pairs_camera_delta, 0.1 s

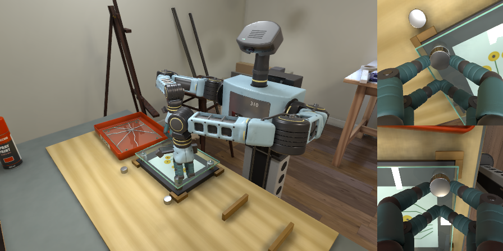R -57 55 1040, 2 88 47, 74 -33 59, 20, tips 17 -18 130, 19 18 131, -19 4 126, -19 -5 126. L -17 178 803, 2 88 47, -25 -45 86, 21, tips 19 18 130, 19 -19 131, -19 -4 126, -19 5 126. Base. Camera 613, -2 -88 -47

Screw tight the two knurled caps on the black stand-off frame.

R: position x=-1 y=+0 z=-1 rotation rx=-0.1 ry=+0.5 rz=+0.4 grip=-15 thumb thumb_x=+1 thumb_y=+33 thumb_z=-19 index index_x=+1 index_y=-47 index_z=-36 middle middle_x=+0 middle_y=-30 middle_z=-24 ring ring_x=+0 ring_y=+31 ring_z=-24 | L: position x=+1 y=+2 z=-2 rotation rx=+0.2 ry=+7.2 rz=+3.7 grip=-15 thumb thumb_x=-1 thumb_y=-31 thumb_z=-17 index index_x=-2 index_y=+46 index_z=-34 middle middle_x=+0 middle_y=+30 middle_z=-24 ring ring_x=+0 ring_y=-30 ring_z=-24 | base forward=+0 left=+0 turn_left=+0.0
